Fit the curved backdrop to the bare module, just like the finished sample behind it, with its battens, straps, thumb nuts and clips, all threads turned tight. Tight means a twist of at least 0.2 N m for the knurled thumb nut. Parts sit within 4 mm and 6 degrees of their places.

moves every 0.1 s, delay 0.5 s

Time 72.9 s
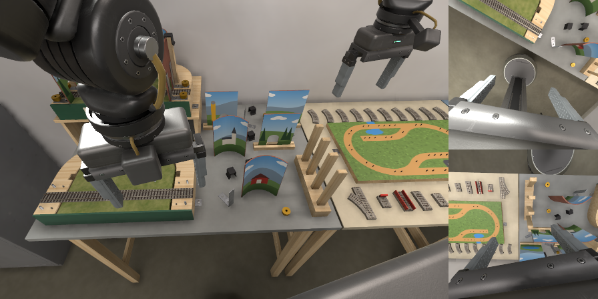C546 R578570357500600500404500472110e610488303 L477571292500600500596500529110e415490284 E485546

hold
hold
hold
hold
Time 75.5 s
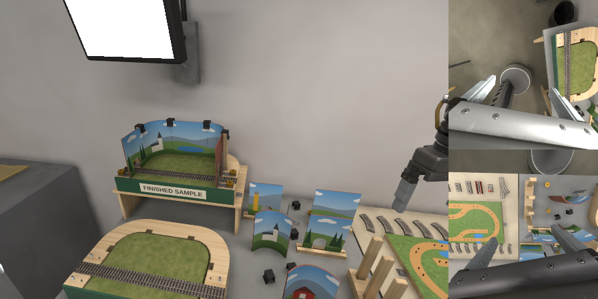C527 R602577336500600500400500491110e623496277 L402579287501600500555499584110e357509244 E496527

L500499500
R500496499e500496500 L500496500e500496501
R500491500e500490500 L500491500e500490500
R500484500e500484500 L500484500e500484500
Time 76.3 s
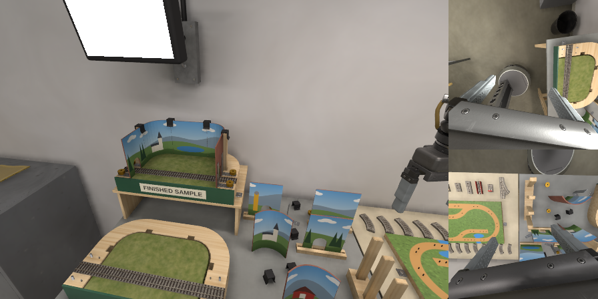C527 R602577336500600500400500491110e622496277 L395578287500600500550500587110e356509239 E496527

R500479500e500479500 L500478500e500479500
R500481501e500480501 L500481500e500480501
R500480501e500479500 L500480500e500479500
R500479500e500479500 L500480500e500479500
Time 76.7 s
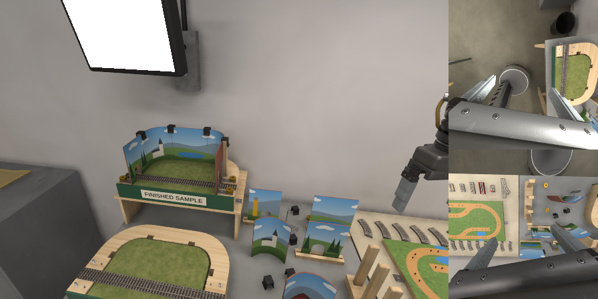C527 R602576336500600500400500491110e622495277 L395578287500600500550500587110e356508238 E496527

R500479499e501479500 L500479500e500479500
R500478499e500478500 L500478500e500478500
R500478500e500478500 L500478500e500478500
R500479500e500479500 L500479500e500479500
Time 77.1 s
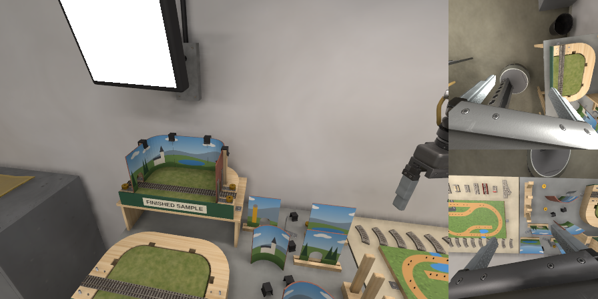C527 R602576336500600500400500491110e622495277 L395577287500600500550500587110e357508238 E496527

R500480500e500480500 L500480500e500480500
R500480500e500480500 L500480500e500480500
R500483500e502481501 L500483500e499481501
R500489500e503486502 L500489500e498486502
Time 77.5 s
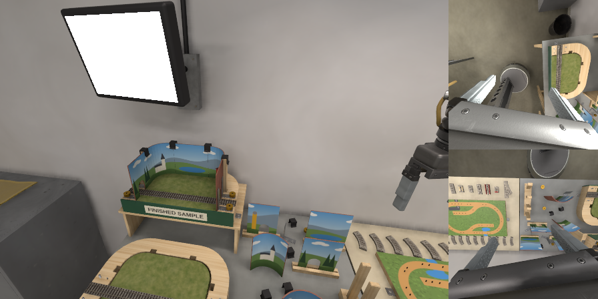C527 R602576336500600500400500491110e622495277 L395577287500600500550500587110e357508238 E496527

hold
hold
R500500500
hold
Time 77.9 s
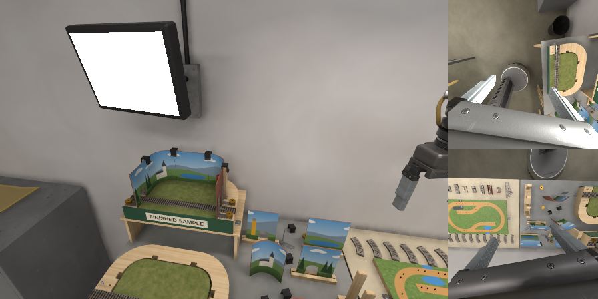C527 R602576336500600500400500491110e622495277 L395577287500600500550500587110e357508238 E496527

L500499499
E498505
E489524
E476553
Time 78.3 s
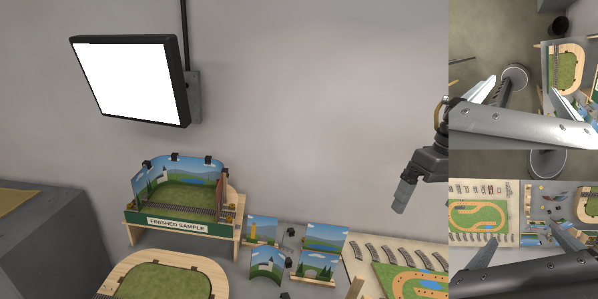C527 R602578336500600500400500491110e622496277 L395579287500600500550500587110e356509239 E496527

E465580
E461589
E467575
hold
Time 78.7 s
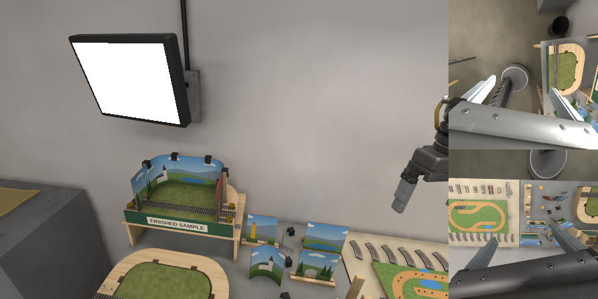C527 R602577337500600500400500491110e622496278 L395579287500600500550500587110e356509239 E496527

hold
hold
hold
hold
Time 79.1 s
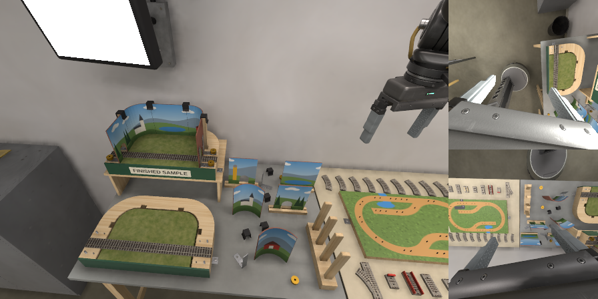C543 R587571350500600500402500479110e615490294 L388572276500600500539500592110e356503223 E489543

hold
hold
hold
R502499500
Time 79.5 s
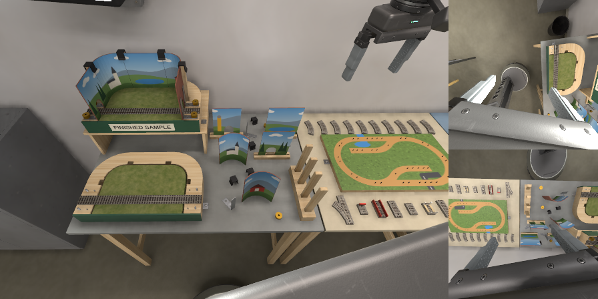C552 R579568358500600500404500472110e610487304 L385569270500600500532500595110e356499215 E485552

R506499499501501500500
R512499498
R517499496501502500500
R522498495502503500500e512500486
R526499494502503501500e515500483
R529500492502503501500e518503481
R531502490502503501500e521506479
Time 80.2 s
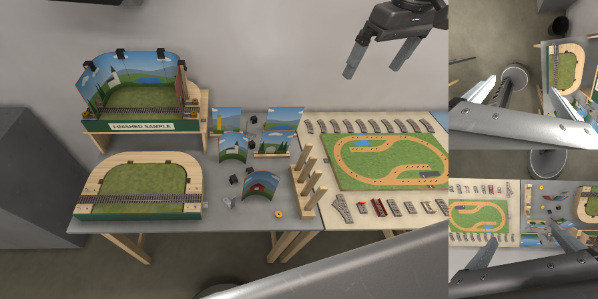C552 R580568358500600501404500473110e611487304 L385569270500600500532500595110e357499215 E485552

R534504488502504501500e523508477
R536507486502504501500e525511475
R535511483502503502500e526514474
R533516481502502503500e527518474
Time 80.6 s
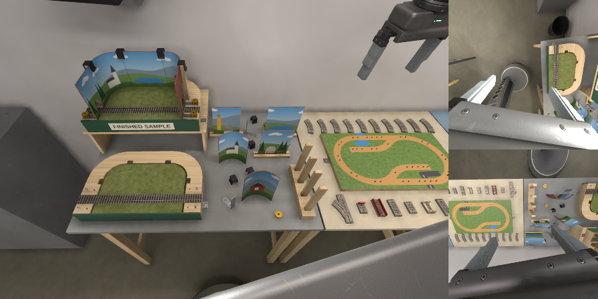C552 R588567357500600503403500476110e616487298 L385569270500600500532500595110e356499215 E485552

R531520480501502504500e527522475
R527524479500501504500e526526477
R522529479500500505500e525530478
R515533480500498505500e524533481
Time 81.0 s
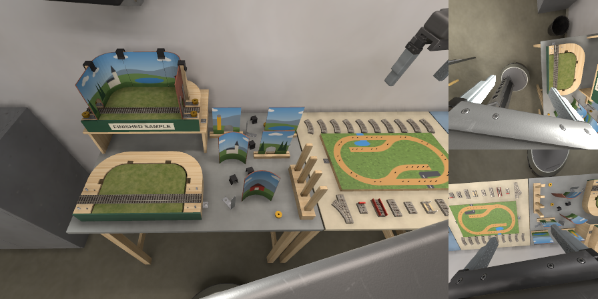C552 R602569352497600506402499481110e626491289 L385569270500600500532500595110e357499215 E485552

R508537481499496506500e523537484
R501539482499495506500e520539489
R494541485499493507500e517542494
R487541488499491507500e514543499
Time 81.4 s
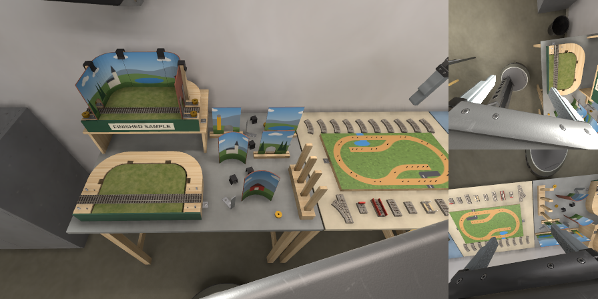C552 R615577344492599508402493484110e638500279 L385569270501600500532500595110e356499215 E485552

R480541491499488506500e511542505
R474539493499486506500e507542512
R469535496500485505500e504539515
R465531498501483505500e501538519
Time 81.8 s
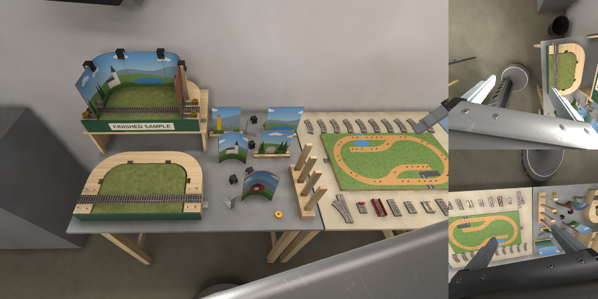C552 R620592336482598507404484479110e648516272 L385569270500600500532500595110e356499215 E485552

R463528499501481504500e498534524
R463523502502480502500e494527529
R463520502503480501500
R464515503504479500500e489518531 Le500500500
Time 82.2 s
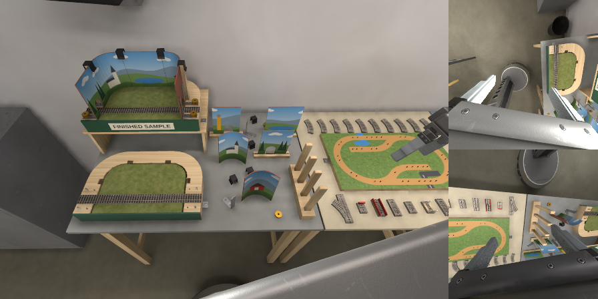C552 R612610331472596502410475463110e653534274 L385569270500600500532500595110e356499215 E485552

R468511504504479499500e488513532
R470507505505478498500e485506534 Le500500500
R474506505504478497500e484502533
R479503506505480496500e484496530 Le500500499
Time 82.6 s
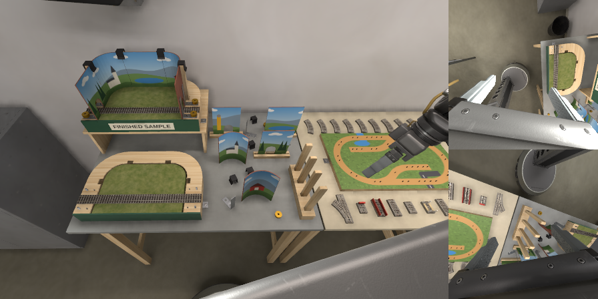C552 R597622331467594495425471441110e651548283 L385569270500600500532500595110e356499215 E485552

R483500505505481495500e485492528 L500500500
R487498506505482494500e484489526
R491497506505483493500e483488524
R494496507505485493500e486487521
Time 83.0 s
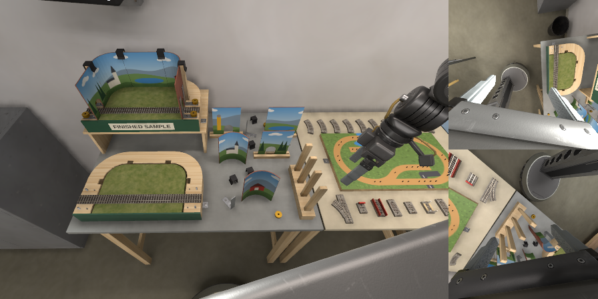C552 R583627332471595491446476419110e646554296 L385569270500600500532500595110e356499215 E485552

R497495506505486494500e488486515
R499495506505488494500e488485513
R500494506504490494500e489487512
R501494506503491495500e490485510
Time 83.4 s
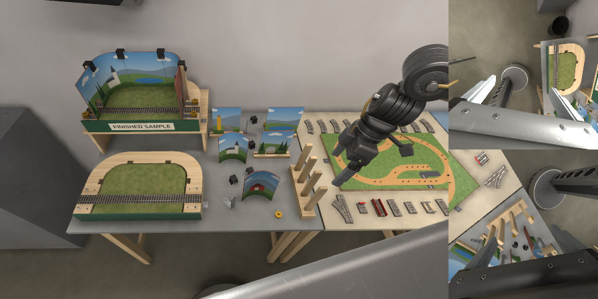C552 R576627334480598491470485406110e639551308 L385569270500600500532500595110e357499215 E485552

R502495505503493495500e491487508
R502495504503494496500e492490506
R501497503502495497500e496493504
R501498502501497498500
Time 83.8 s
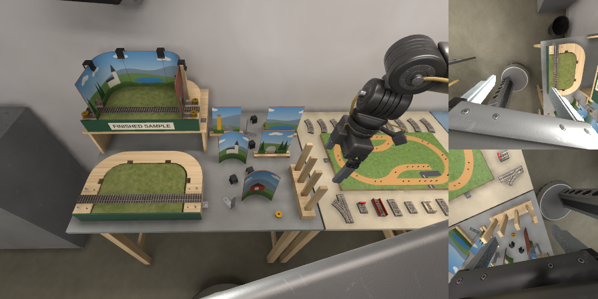C552 R574625337491599495489494401110e634544315 L385569270500600500532500595110e357499215 E485552

R501499501
hold
hold
R499504494500500500460e500499500
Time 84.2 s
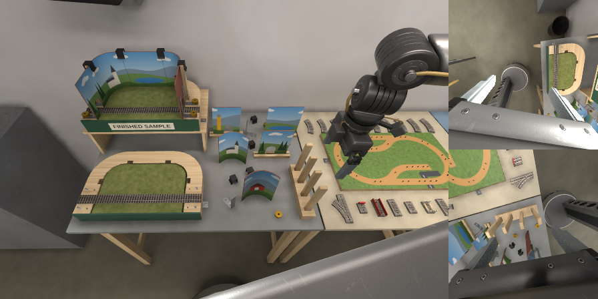C552 R575623339498600499500499400110e630540319 L385569270500600500532500595110e357499215 E485552

R498509488500500500460e499496500
R496517481500500500460
R495523477500500500460
R495525478500500500460
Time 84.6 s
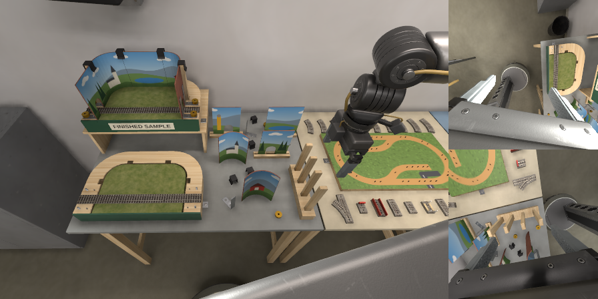C552 R575623340500600500503500400110e629538319 L385569270500600500532500595110e356499215 E485552

R496524482500500500460
R497519488500500500466
R498513492
R500507496
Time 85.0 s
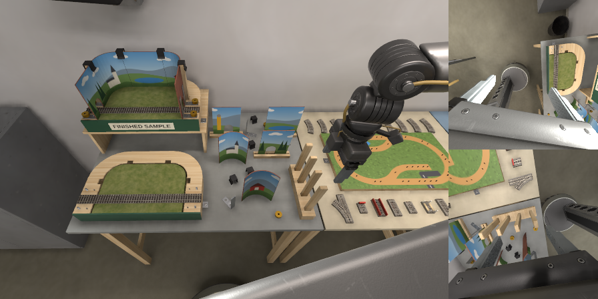C552 R574628334500600500503500400084e629538320 L385569270500600500532500595110e357499215 E485552

hold
hold
hold
R499506500
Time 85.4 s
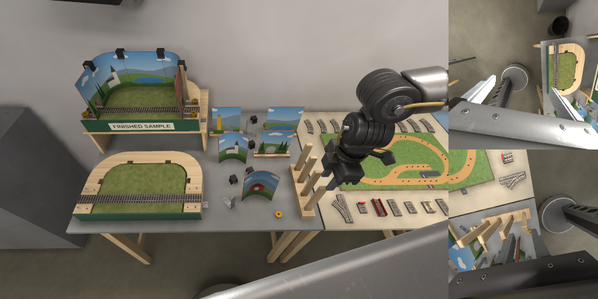C552 R572637328500600500503500400028e627544322 L385569270500600500532500595110e356499215 E485552

R499514500
R499521500
R500523500
R500521500500500501500
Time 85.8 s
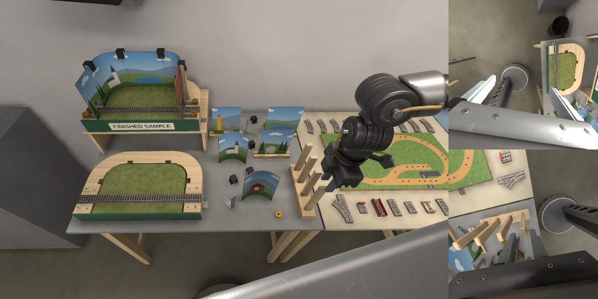C552 R572638327500600500503500400028e627545322 L385569270500600500532500595110e357499215 E485552

R500517500e499506502
R500509499e499501502
R500503500e500500501
Re500501499
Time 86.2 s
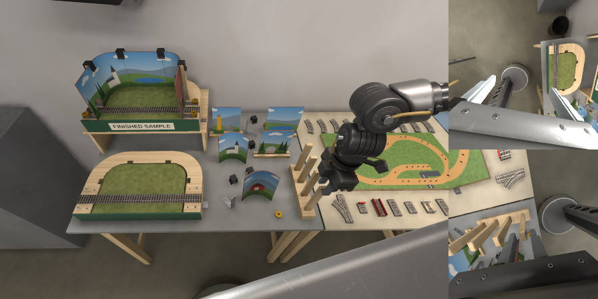C552 R572645327500600500503500400028e626548323 L385569270500600500532500595110e357499215 E485552

R500500500500500500472
hold
hold
hold
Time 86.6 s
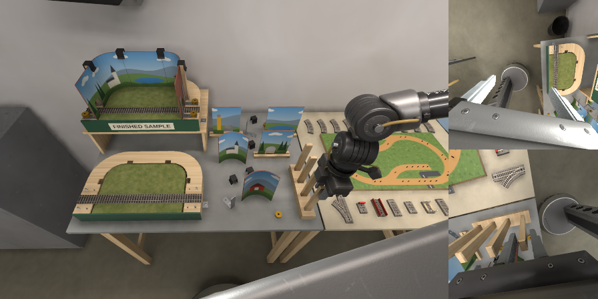C552 R572651327500600500503500400028e625551324 L385569270500600500532500595110e356499215 E485552

hold
hold
R500499500
R500494500
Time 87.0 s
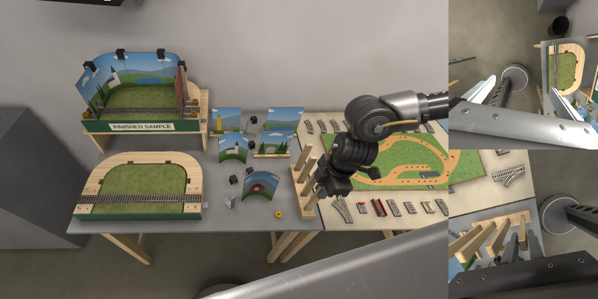C552 R572651327500600500503500400013e625552324 L385569270500600500532500595110e356499215 E485552

R500487500
R500477500
R500468499
R500464499
R500465500
R500473500
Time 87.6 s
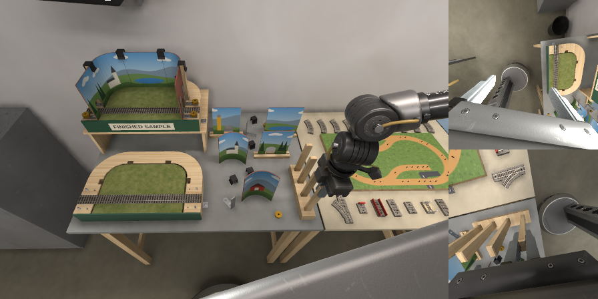C552 R572650327499600500503500400012e626551324 L385569270500600500532500595110e356499215 E485552

R500482500
R501492500
hold
hold
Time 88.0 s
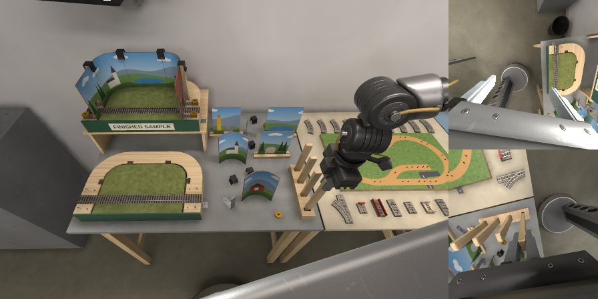C552 R572638327499600500503500400012e628545321 L385569270500600500532500595110e356499215 E485552

hold
B499500502
B497500510
B494500521
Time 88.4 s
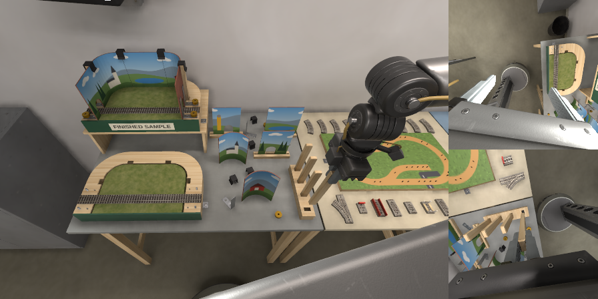C552 R572630327500600500503500400012e629541320 L385569270500600500532500595110e356499215 E485552

R499499499 B490500532
L499500497 B486500541
L499500496501499500500 B483499551
R499499499 B481499560
B479499565
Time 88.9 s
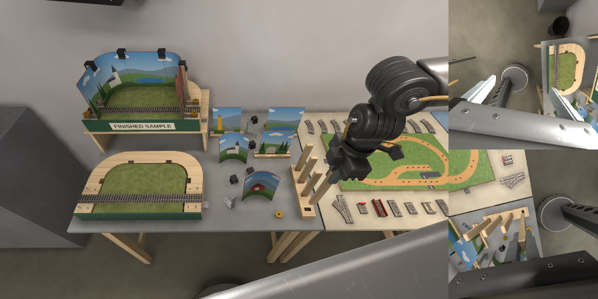C552 R572630327499600500503500400012e629541319 L385569270500600500532500595110e356499215 E485552

B477498571
B475498576
R500500499 L500499498 B474498578
B474498577
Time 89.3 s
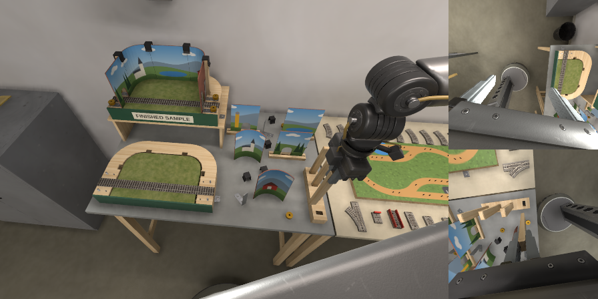C552 R572630327499600500503500400012e629541319 L385570270500600500532500595110e356500214 E485552

B474498581
B475498578
L501500501 B475498575
B477498569
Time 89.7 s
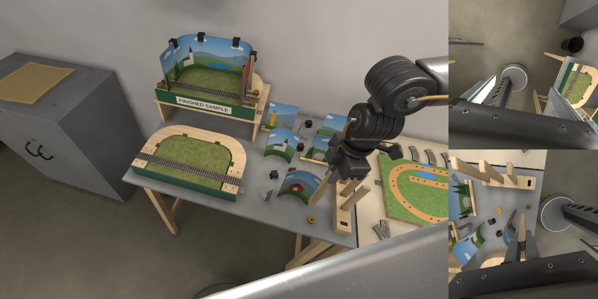C552 R572630327500600500503500400012e628541320 L385570270500600501531499595110e356500214 E485552

B479499564
B481499558
L501500501 B484499549
R501500501 L501500502 B487499541
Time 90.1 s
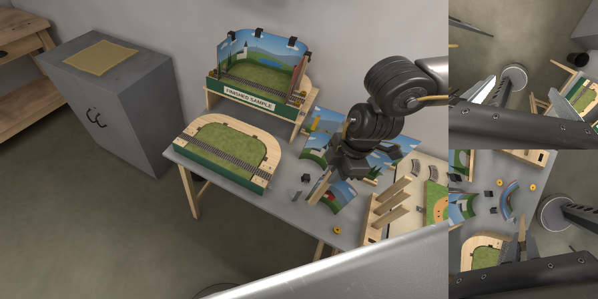C552 R572630327500600500503500400012e629541321 L385569270500600501531499595110e356500214 E485552

B490499530
B493499520
R501501500 L501500502 B497500509
R502501500 L501500502 B505500497
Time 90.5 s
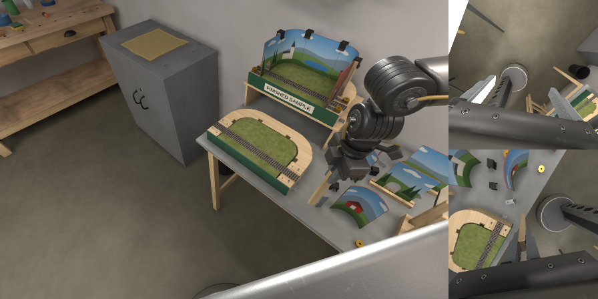C552 R572630327500600500503500400012e628541321 L385570270500600501531499595110e356500215 E485552

B517499485
B531499473
R500502505 L500501508499501500500 B544498465
B553498458
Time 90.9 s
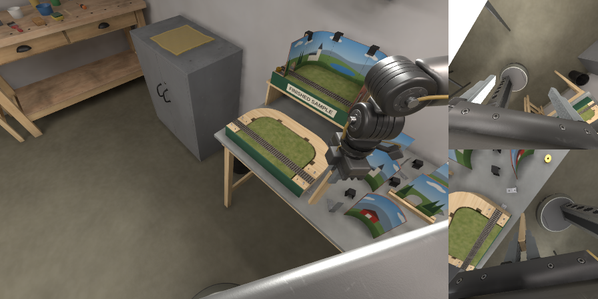C552 R572630327500600500503500400012e629541321 L385570270500600501531499595110e356500215 E485552

B560497450
B561497449
L502499499 B561497447
B555498453
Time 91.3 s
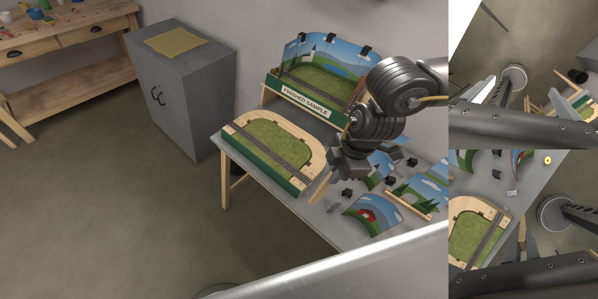C552 R572629328499600501503501400012e628541322 L385569271500600502531498595110e356500217 E485552

R502499497 B548498458
B536499468
L500499496 B523499479
R500498496 B510499492
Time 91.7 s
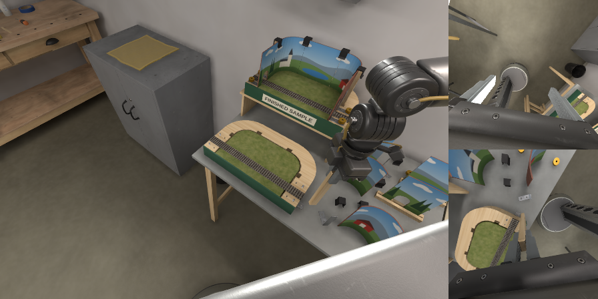C552 R573630327500600500503500400012e630541319 L385570270501600500532499595110e357500215 E485552

R499497495 L500498491
hold
hold
hold
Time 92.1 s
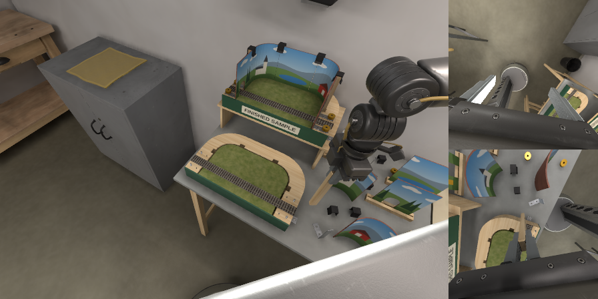C552 R573630326499600499503499400012e629541318 L385570270500600500532500595110e357499213 E485552

hold
hold
hold
hold
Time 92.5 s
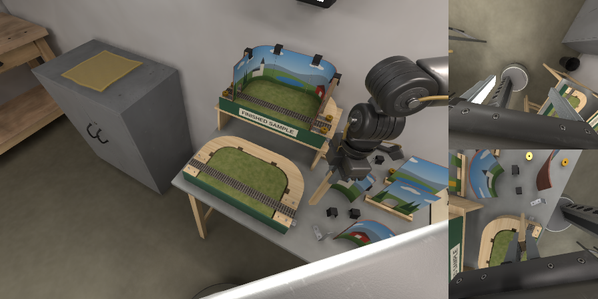C552 R572629327500600500503500400012e629541321 L385569270500600501532499595110e356500215 E485552

R500499498
hold
B500500500 E494500
E479500
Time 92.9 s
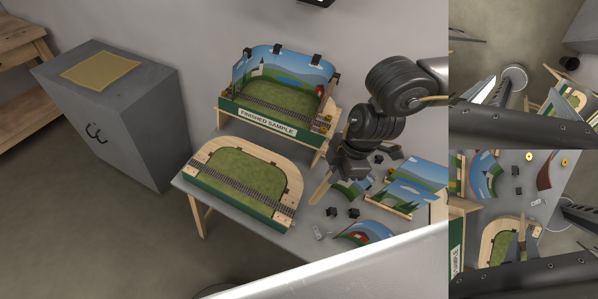C552 R572630327499600500503500400012e629541319 L385569270500600500532500595110e356500214 E485552

E466500
E467500
hold
hold
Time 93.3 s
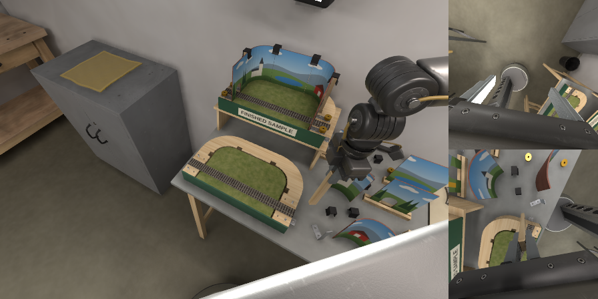C552 R572629327500600500503500400012e629541320 L385569270500600501532499595110e356500215 E485552

hold
hold
hold
hold
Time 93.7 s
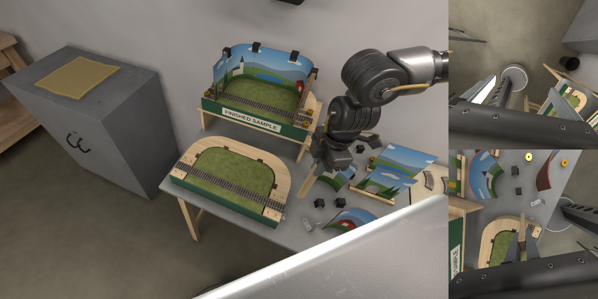C552 R562630334500600500514500401012e618541333 L381569258500600501522499598110e359500199 E479552

R499499500
R493496501500501500500
R486494504500502500500e485489510
R474491507500504500500e472482517
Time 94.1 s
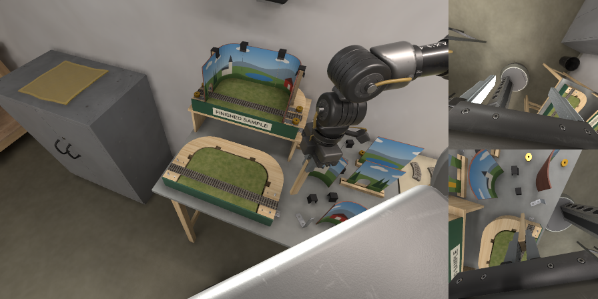C552 R558630336500600500517500401012e615541337 L380569254500600501519499598110e360500195 E477552

R463490510500506500500e461481522
R451493514500508500500e450485526
R444498517500509500500e443492526
R441502520500510500500e440496523
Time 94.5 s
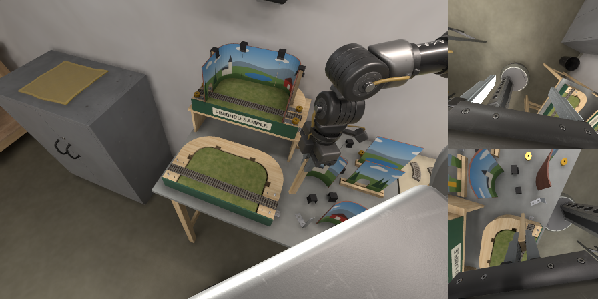C552 R556629336499600500516500401012e614540338 L380569254500600501519499598110e360500195 E477552

R441503522500510501500e440499517
R441504526500510501500
R444504528500510501500
R447504533501510500500
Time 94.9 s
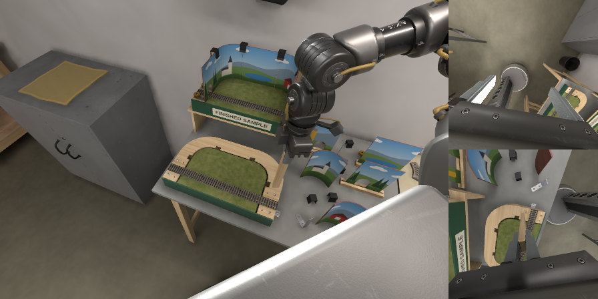C552 R539626341500600500506500400012e598534346 L380570254500600501519499598110e360500195 E477552

R451504538501510500500
R456504545501510500500e453505501
R466504550500510500500e459506499
R479504552501509501500e466507498
